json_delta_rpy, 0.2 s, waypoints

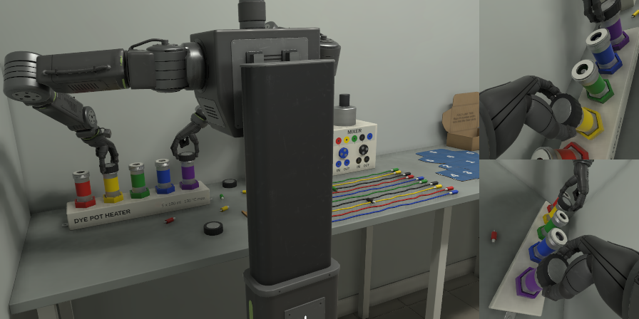R 483 59 180, 0 -1 -100, 32 95 -1, 52, tips 12 7 105, 20 71 106, 5 72 105, -8 34 48, -18 34 44. L 496 324 178, 0 0 -100, -81 59 0, 52, tips 13 -7 105, 20 -72 105, 5 -72 105, -8 -34 48, -18 -34 43. Base. Camera -825 452 528, 88 -40 -27, -43 -90 -4

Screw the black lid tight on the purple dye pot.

{"right": {"position": {"x": -1.0, "y": -0.6, "z": -0.6}, "rotation": {"roll": -0.6, "pitch": 0.3, "yaw": -12.6}, "grip": 0.46, "thumb": {"thumb_x": 2.0, "thumb_y": 18.3, "thumb_z": -1.9}, "index": {"index_x": -1.1, "index_y": -10.0, "index_z": -1.1}, "middle": {"middle_x": -0.1, "middle_y": -9.3, "middle_z": -2.1}, "ring": {"ring_x": -0.1, "ring_y": -0.3, "ring_z": 0.5}, "little": {"little_x": 0.3, "little_y": 0.0, "little_z": 0.0}}, "left": {"position": {"x": -0.3, "y": 0.6, "z": -0.6}, "rotation": {"roll": 0.1, "pitch": 0.0, "yaw": -14.3}, "grip": 0.46, "thumb": {"thumb_x": 1.3, "thumb_y": -18.1, "thumb_z": -2.0}, "index": {"index_x": -1.5, "index_y": 10.1, "index_z": 0.1}, "middle": {"middle_x": 0.2, "middle_y": 8.6, "middle_z": -1.5}, "ring": {"ring_x": -0.1, "ring_y": 0.3, "ring_z": 0.5}, "little": {"little_x": 0.3, "little_y": -0.1, "little_z": 0.0}}, "base": {"forward": -0.1, "left": 0.0, "turn_left": 0.0}}
